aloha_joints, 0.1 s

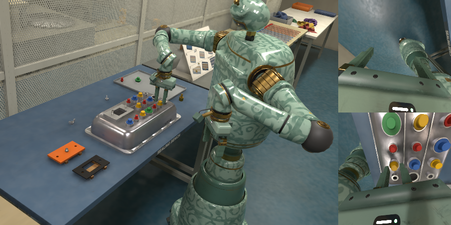R joints 89 38 -94 125 -131 104 -2, 361 -126 125, 0 0 -100, 83 -56 0, 28. L joints 136 94 -121 136 136 -122 85, 294 383 211, 0 0 -100, 0 -100 0, 110. Torso joints 367. Base. Camera 729 1237 839, -26 -84 -48, -97 21 15
[2.370, 1.648, -2.115, 2.377, 2.381, -2.125, 1.482, 1.00, 1.560, 0.663, -1.644, 2.174, -2.290, 1.819, -0.027, 0.26, 0.367, 0.000, 0.000, 0.000]

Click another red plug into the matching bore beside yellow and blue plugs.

[2.370, 1.645, -2.115, 2.378, 2.381, -2.124, 1.485, 1.00, 1.614, 0.742, -1.626, 2.188, -2.234, 1.840, -0.106, 0.26, 0.367, 0.000, 0.000, 0.000]
